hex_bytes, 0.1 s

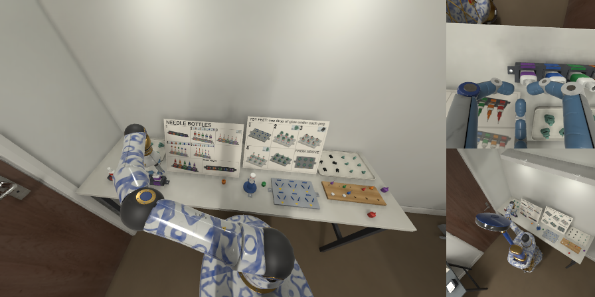R -334 626 428, 0 100 -2, -83 1 56, 24, tips 0 -20 133, 17 10 132, -17 10 133. Base. Camera 1508, 0 73 69, 100 0 0

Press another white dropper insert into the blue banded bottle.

7916FE7CC800800800D50800800800800800800800800800800800800
